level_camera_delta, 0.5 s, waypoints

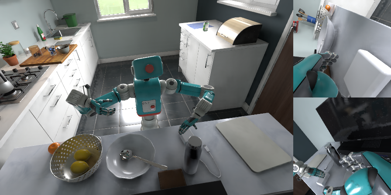R -184 431 509, 89 24 39, 36 16 -92, 44, tips 10 4 82, 14 58 83, 3 58 83, -9 58 80, -18 57 73. L 173 665 538, 0 97 -25, 96 7 26, 63, tips 10 18 76, 14 -80 76, 3 -80 77, -8 -81 74, -18 -75 63. Camera 1129, -4 62 79, 100 7 0

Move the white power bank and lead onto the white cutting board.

R500500501500500500499t500500500m499500500r500500500l500502499 L500517499500500500500t500494503i500503501m500502500r500505503l499501501
